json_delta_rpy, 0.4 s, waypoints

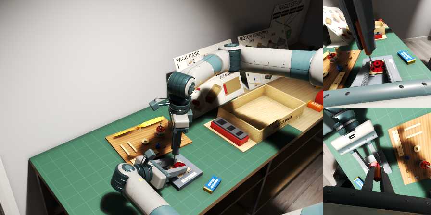R 565 -112 123, 0 1 -100, 41 -91 -1, 17. L 547 -112 48, -47 -80 -37, -86 51 0, 45. Base. Camera 392 681 835, 23 -80 -56, -95 -31 5

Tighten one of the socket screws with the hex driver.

{"right": {"position": {"x": -0.5, "y": -0.4, "z": -1.0}, "rotation": {"roll": -0.7, "pitch": 0.1, "yaw": -59.6}, "grip": 0.00}, "left": {"position": {"x": 0.0, "y": -0.1, "z": -1.1}, "rotation": {"roll": 0.2, "pitch": 0.0, "yaw": 0.0}}, "base": {"forward": 0.0, "left": 0.0, "turn_left": 0.1}}
